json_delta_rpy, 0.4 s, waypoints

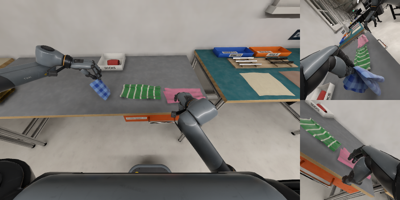R 440 -159 903, 20 -1 -98, 98 1 20, 58, tips 17 10 124, 27 85 125, 6 84 125, -16 84 121. L 593 307 976, 11 -29 -95, -27 91 -31, 0, tips 16 -37 124, 24 -51 125, 6 -50 124, -13 -48 121. Base. Head 0 52. Camera 121 0 1360, 62 0 -79, 0 -100 0

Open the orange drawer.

{"right": {"position": {"x": 2.4, "y": -0.1, "z": -1.3}, "rotation": {"roll": 0.0, "pitch": 0.2, "yaw": 0.0}, "thumb": {"thumb_x": -0.3, "thumb_y": 0.2, "thumb_z": 0.0}, "index": {"index_x": 0.2, "index_y": 0.2, "index_z": 0.0}, "middle": {"middle_x": 0.0, "middle_y": -0.8, "middle_z": 0.2}, "ring": {"ring_x": 0.2, "ring_y": 0.2, "ring_z": 0.0}}, "left": {"position": {"x": 2.7, "y": -0.2, "z": -1.5}, "rotation": {"roll": 0.0, "pitch": 0.2, "yaw": 0.0}, "thumb": {"thumb_x": 3.1, "thumb_y": -18.7, "thumb_z": -6.8}, "index": {"index_x": -1.0, "index_y": 11.9, "index_z": -4.2}, "middle": {"middle_x": 0.0, "middle_y": 4.0, "middle_z": -2.1}, "ring": {"ring_x": 0.5, "ring_y": 0.1, "ring_z": -0.4}}, "base": {"forward": -11.2, "left": 0.0, "turn_left": -0.1}, "head": {"pan": 0.1, "tilt": 0.0}}
